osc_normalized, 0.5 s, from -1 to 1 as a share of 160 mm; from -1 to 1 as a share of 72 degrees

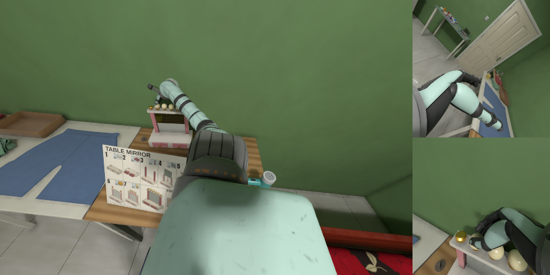R 420 -740 281, 58 13 -81, 16 -99 -4, 16, tips 15 25 105, 18 53 105, 3 54 105. L 406 110 362, 48 -88 1, -84 -46 29, 81, tips 13 10 103, 18 -89 104, 3 -89 105. Base. Head -80 45. Camera 28 -80 722, 9 -70 -71, -98 -17 5

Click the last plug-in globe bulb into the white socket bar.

[-0.003, 0.007, -0.070, 0.000, 0.000, 0.000, 0.69, -0.007, 0.017, -0.009, 0.000, 0.000, 0.000, 0.000, -0.006, 0.001, -0.005, 0.008, 0.001, 0.000, 0.000, 0.000, -1.00, 0.000, 0.000, 0.000, 0.000, 0.000, 0.000, 0.000, 0.000, 0.000, 0.000, 0.000, 0.000, 0.000, 0.000]
